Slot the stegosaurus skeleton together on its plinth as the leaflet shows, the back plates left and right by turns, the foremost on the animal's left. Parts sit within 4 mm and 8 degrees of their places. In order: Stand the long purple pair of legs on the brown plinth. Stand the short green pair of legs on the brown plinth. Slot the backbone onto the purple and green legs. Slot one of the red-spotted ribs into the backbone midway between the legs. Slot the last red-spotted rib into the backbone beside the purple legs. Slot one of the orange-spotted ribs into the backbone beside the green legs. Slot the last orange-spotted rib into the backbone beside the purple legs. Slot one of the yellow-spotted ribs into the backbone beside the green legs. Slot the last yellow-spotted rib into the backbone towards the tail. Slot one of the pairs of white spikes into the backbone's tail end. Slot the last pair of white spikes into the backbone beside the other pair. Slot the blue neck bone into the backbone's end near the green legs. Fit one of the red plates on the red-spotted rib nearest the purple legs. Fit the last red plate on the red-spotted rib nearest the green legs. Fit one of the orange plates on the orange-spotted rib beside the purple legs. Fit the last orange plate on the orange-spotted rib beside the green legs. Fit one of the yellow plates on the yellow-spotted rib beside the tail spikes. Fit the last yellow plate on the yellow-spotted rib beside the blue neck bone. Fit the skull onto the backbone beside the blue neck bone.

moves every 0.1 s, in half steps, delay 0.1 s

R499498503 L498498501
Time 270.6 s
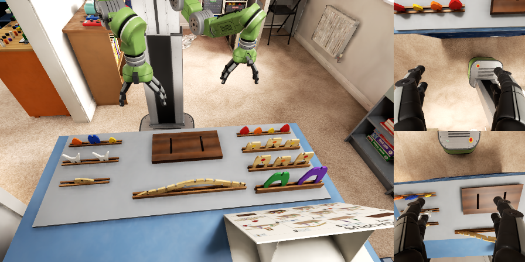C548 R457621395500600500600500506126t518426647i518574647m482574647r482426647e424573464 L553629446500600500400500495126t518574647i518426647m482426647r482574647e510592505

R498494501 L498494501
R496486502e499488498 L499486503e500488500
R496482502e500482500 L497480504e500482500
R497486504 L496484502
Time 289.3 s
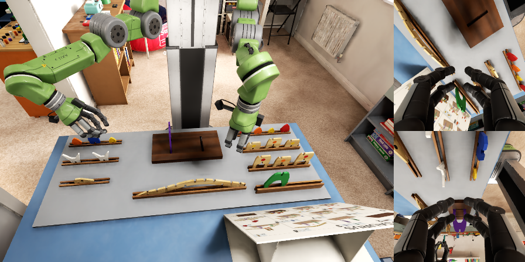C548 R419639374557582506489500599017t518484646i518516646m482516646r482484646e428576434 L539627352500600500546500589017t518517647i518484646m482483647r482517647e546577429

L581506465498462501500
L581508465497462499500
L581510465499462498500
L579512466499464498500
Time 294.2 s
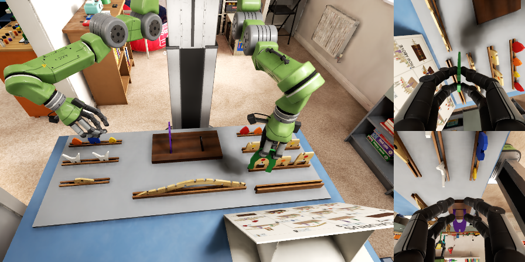C548 R419639374557582506489500599017t518484646i518516646m482516646r482484646e428576434 L559628347500600499527501596000t518507646i518491646m482492646r482507646e556575423

L438496550503546501500
L438500550502546499500
L438502550500546500500
L439504552501546502500
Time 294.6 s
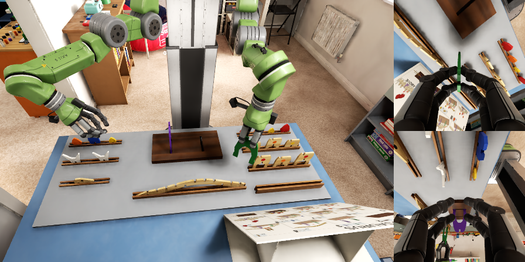C548 R420639374557582506489500599017t518484646i518516646m482516646r482484646e428575433 L546628357500600499556500583000t518507646i518491646m482492646r482507646e551580432

L439504552503546501500
L439508552502546499500
L438508550500544500500
L440512549501544502500
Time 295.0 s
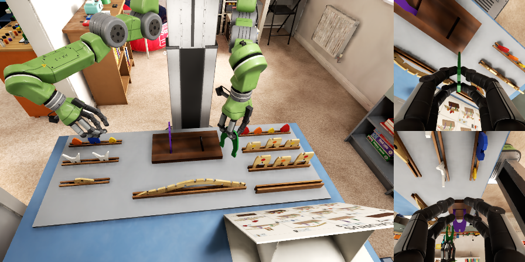C548 R419639374557582506489500599017t518484646i518516646m482516646r482484646e428575433 L533629367500600499580500560000t518507646i518491646m482492646r482507646e546583441

L440512549503544501500
L441514551503544501500
L442516548500542500500
L447520545500540500500
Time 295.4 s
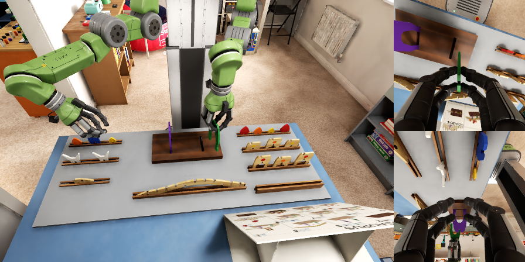C548 R419639374557582506489500599017t518484646i518516646m482516646r482484646e428576433 L520632377500600500595500532000t518507646i518491646m482492646r482507646e543587448

L459522535501532502500
Re500500500 L473524525501522502500e494524510
L485524515501512502500
L493520508
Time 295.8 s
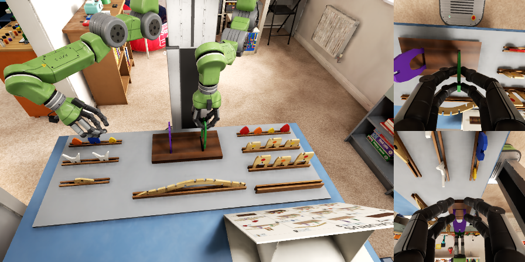C548 R419639374557582506489500599017t518484646i518516646m482516646r482484646e428576433 L512637383500600500599500512000t518507646i518491646m482492646r482507646e541593453

L499510503500502500500
hold
L502500504
hold
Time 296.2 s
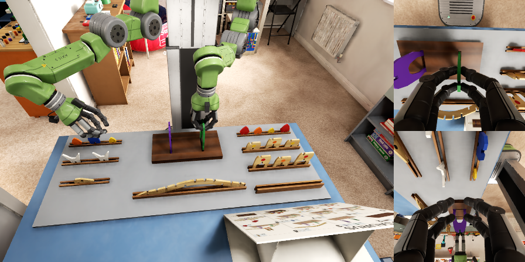C548 R419639374557582506489500599017t518484646i518516646m482516646r482484646e428575433 L511639384500600500599500511000t518507646i518491646m482492646r482507646e541593453

hold
hold
hold
hold
hold
L503498501
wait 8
L503500501500502500500
L504504503500504500500
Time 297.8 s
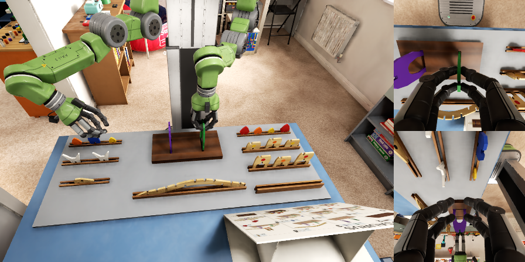C548 R419639374557582506489500599017t518484646i518516646m482516646r482484646e428576433 L512639384500600500599500511000t518507646i518491646m482492646r482507646e541593453

L502506504
L502506504
L501506502
L501508502
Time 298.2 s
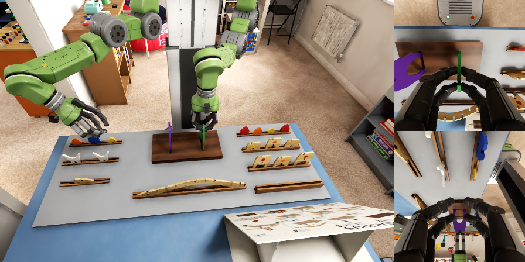C548 R420639374557582506489500599017t518484646i518516646m482516646r482484646e428576433 L512640384500600500600500509000t518507646i518491646m482492646r482507646e541594453

L501512502
L504514503
L504520503
L504520503
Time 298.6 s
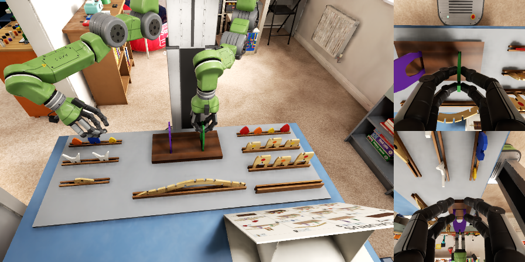C548 R419639375557582506489500599017t518484646i518516646m482516646r482484646e428575433 L512642383500600500600500509000t518507646i518491646m482492646r482507646e541595453

L503514501
hold
L502504504
hold
